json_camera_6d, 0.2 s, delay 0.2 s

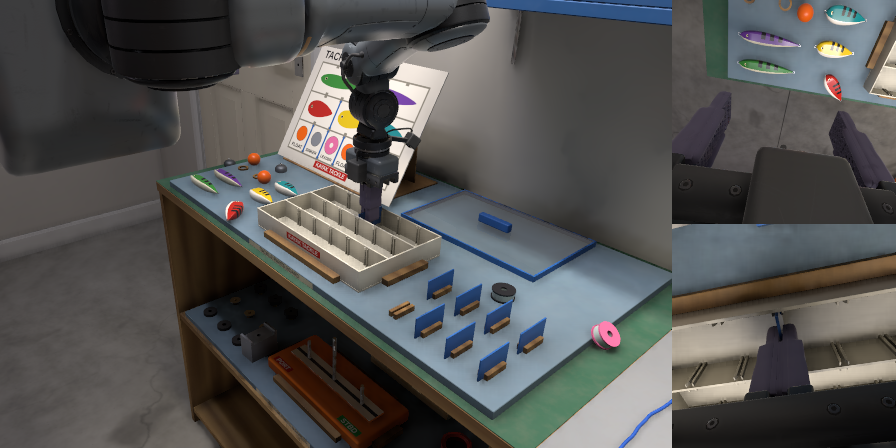R 65 -20 1061, 0 89 45, 63 35 -69, 1. L -239 -326 1140, -1 89 45, 62 35 -70, 94. Base. Camera 510, 1 -89 -45
{"right": {"position": [0.065, -0.020, 1.061], "rotation": [0.778, -0.285, 0.559, 0.628, 0.353, -0.694], "gripper": 0.001}, "left": {"position": [-0.239, -0.326, 1.140], "rotation": [0.781, -0.274, 0.561, 0.625, 0.355, -0.696], "gripper": 0.094}, "base": [0.000, 0.000, 0.000]}

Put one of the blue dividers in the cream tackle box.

{"right": {"position": [0.065, -0.014, 1.064], "rotation": [0.779, -0.287, 0.557, 0.627, 0.353, -0.694], "gripper": 0.000}, "left": {"position": [-0.239, -0.326, 1.140], "rotation": [0.781, -0.274, 0.561, 0.625, 0.354, -0.696], "gripper": 0.094}, "base": [0.000, 0.000, 0.000]}
